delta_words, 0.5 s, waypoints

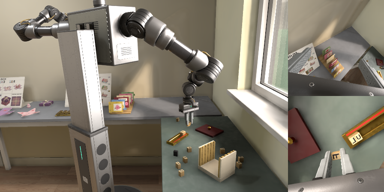R 245 537 1202, 2 100 -4, -91 0 -42, 20. L -451 -4 1728, 71 60 36, 55 -16 -82, 110. Base. Camera 1370, -2 28 96, 100 5 0

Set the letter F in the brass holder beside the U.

R left 38 up 1 near 36 tipnear 9 cw 39 close 20 L right 0 B500500500
